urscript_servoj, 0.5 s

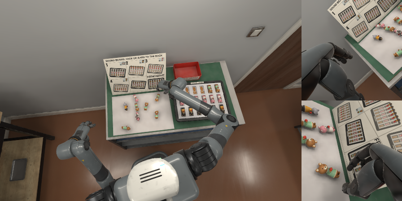R joints 15 61 -31 104 62 -46 -3, 564 -285 963, 0 1 -100, 83 56 1, 16, tips 17 24 124, 26 69 125, 6 44 75, -13 40 66. L joints -2 2 6 144 22 -109 -19, 419 249 1111, 0 -1 -100, -89 45 0, 96, tips 17 13 122, 29 -106 123, 6 -107 125, -18 -107 121. Torso joints 812. Base. Camera 129 -19 2093, 33 -13 -93, -39 -92 -1
servoj([0.2547, 1.0610, -0.5472, 1.8204, 1.0737, -0.8045, -0.0583]) # right
rq_move(212) # right
set_thumb([0.017, 0.024, 0.124]) # right
set_index([0.026, 0.069, 0.125]) # right
set_middle([0.006, 0.044, 0.075]) # right
set_ring([-0.013, 0.040, 0.066]) # right
servoj([-0.0274, 0.0263, 0.1060, 2.5110, 0.3851, -1.8956, -0.3299]) # left
rq_move(0) # left
set_thumb([0.017, 0.013, 0.122]) # left
set_index([0.029, -0.106, 0.123]) # left
set_middle([0.006, -0.107, 0.125]) # left
set_ring([-0.018, -0.107, 0.121]) # left
set_torso([0.812])
set_base([0.000, 0.000, 0.0000])

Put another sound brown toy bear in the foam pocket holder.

servoj([0.2405, 0.9640, -0.6063, 1.8162, 0.8902, -0.7897, 0.0670]) # right
set_index([0.025, 0.069, 0.125]) # right
set_middle([0.006, 0.044, 0.074]) # right
servoj([-0.0278, 0.0262, 0.1036, 2.5120, 0.3832, -1.8956, -0.3289]) # left
set_base([0.000, 0.000, 0.0002])
